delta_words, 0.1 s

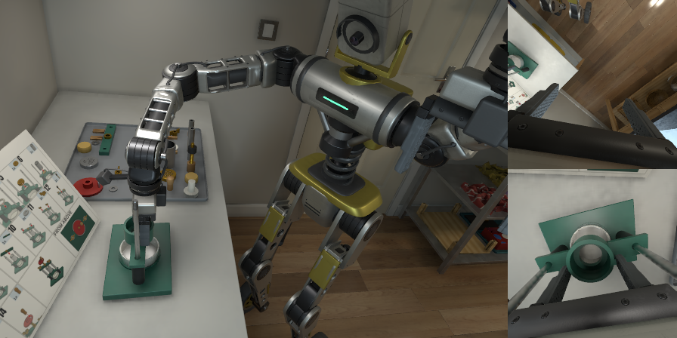R -155 618 581, -1 100 0, -22 0 98, 78. L 262 204 303, 0 100 0, 68 0 -73, 110. Base. Camera 739, 10 57 81, 99 -17 0

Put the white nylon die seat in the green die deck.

R right 36 up 6 away 8 tipaway 0 L right 0 B500500500
